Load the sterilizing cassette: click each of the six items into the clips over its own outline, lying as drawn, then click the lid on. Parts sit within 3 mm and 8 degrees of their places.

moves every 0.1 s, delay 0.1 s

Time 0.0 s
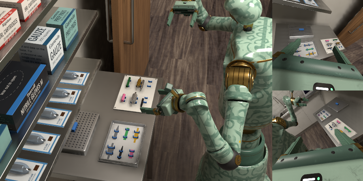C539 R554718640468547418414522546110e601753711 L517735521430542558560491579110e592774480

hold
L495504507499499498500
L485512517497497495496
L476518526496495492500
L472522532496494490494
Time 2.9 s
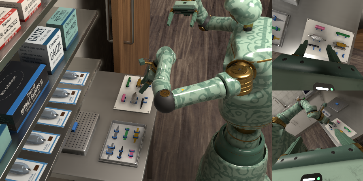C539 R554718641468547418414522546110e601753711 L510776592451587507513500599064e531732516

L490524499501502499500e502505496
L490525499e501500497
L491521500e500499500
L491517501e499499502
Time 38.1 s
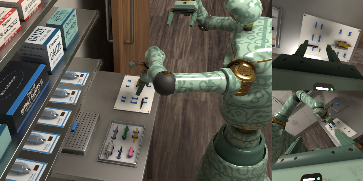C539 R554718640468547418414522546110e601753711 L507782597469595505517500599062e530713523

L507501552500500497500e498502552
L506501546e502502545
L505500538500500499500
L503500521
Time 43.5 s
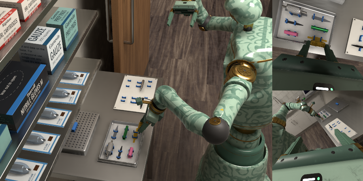C539 R554718640468547418414522546110e601753711 L509784534456589509519499598049e571723468

hold
hold
hold
L494508501501500501500
L488517502
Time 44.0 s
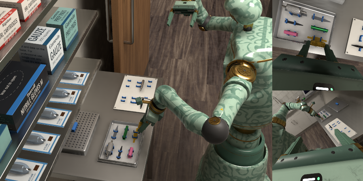C539 R554718640468547418414522546110e601753711 L508784535456589509519499598049e570723468

L488519502
L492517502
L496513500
L499511500
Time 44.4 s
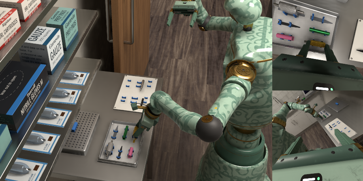C539 R554718640468547418414522546110e601753711 L504793536456589510518498598049e566724471

L500511500e495498503
L500511500
L500510500
hold
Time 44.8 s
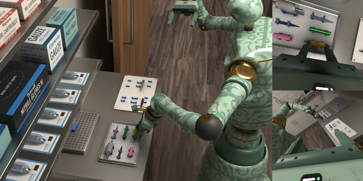C539 R554718640468547418414522546110e601753711 L503795536454588510518498598049e565723472

hold
hold
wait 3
L500503500
L500497500
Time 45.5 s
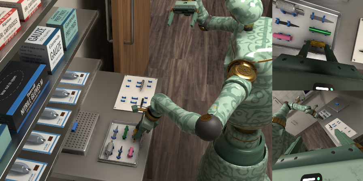C539 R554718641468547418414522546110e601753711 L503795536454588510518498598049e565723471

L500496501
L500496501
hold
hold
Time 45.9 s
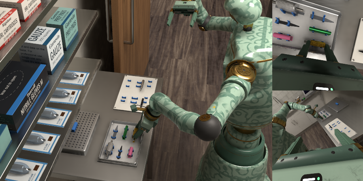C539 R554718640468547418414522546110e601753711 L503795536456589510518498598049e564723472

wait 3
L501499500
L500501500500500501510
L500501500500500500505
L501499500
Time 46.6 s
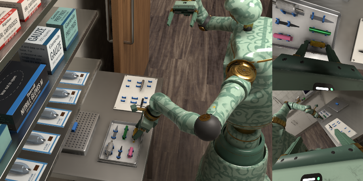C539 R554718640468547418414522546110e601753711 L503795536455589510518498598055e564723472

L501488502
L502478507
L504480523500500501500
L506487539501500501514
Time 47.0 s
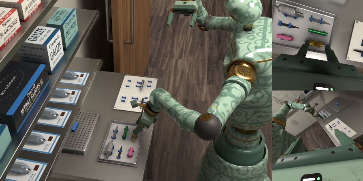C539 R554718640468547418414522546110e601753711 L504789538455589510518498598054e564722472

L507493547e465490528
L507495549501500500522e463489534
L507496550e464492538
L508497550500500501511e465493543
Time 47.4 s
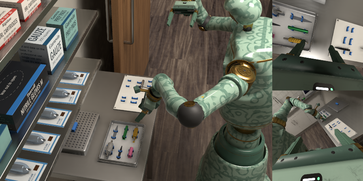C539 R554718640468547418414522546110e601753711 L507786559455589511518497598080e550718483

L508497550e468494546
L508498549501500501507e473496547
L508499549e477497548
L507499549500500501504
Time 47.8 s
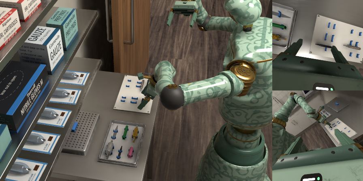C539 R554718640468547418414522546110e601754711 L510785581454588510517498598098e536716503

L508500550500500501500
L508501549
L508501548500500501500
L508501547
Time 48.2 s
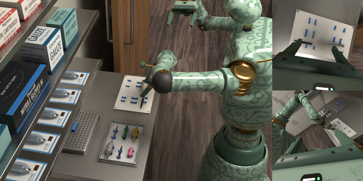C539 R554718641468547418414522546110e601753711 L513785603453588510517498599102e529716526

L506500541500500501500
L505500533
L503500518
hold
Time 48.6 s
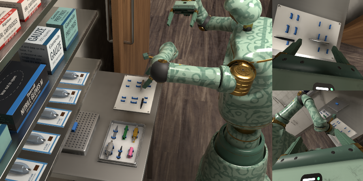C539 R554718641468547418414522546110e601753711 L516786619452587509516499599102e528717545

hold
hold
L501500500
hold
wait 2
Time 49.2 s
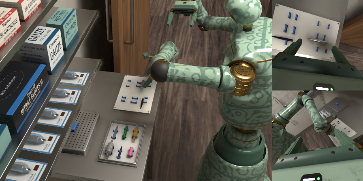C539 R554718641468547418414522546110e601754711 L516786620452587509517499599102e528718546

L496509501500501501500
L492518503499501501500
L490520503
L491518502
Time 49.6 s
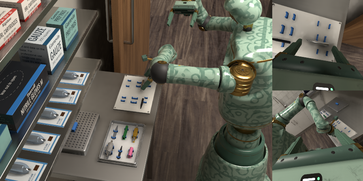C539 R554718640468547418414522546110e601754711 L513791621452587509517500598102e528720547

L493514501
L494510500
L497505500
hold
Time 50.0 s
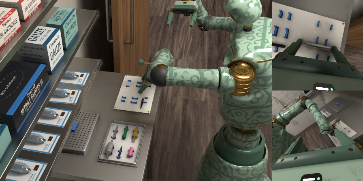C539 R554718640468547418414522546110e601753711 L510797621452587509517499598102e528725548

L500501500500500501460
L500501499500500501460
L500501499500500500460
L500501499500500499490
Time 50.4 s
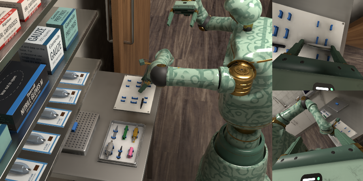C539 R554718641468547418414522546110e601754711 L510797621451587509518500598089e528725548

L500501499500500500490
L500501499500500500490
hold
hold
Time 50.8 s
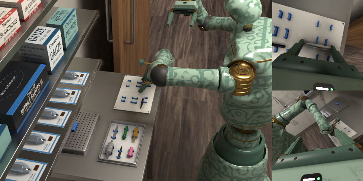C539 R554718641468547418414522546110e601754711 L510797621451587509518499598089e528725548

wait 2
L500488500e500489500
L499475498499502500500
L497470488494511500500
L494475477488521500500
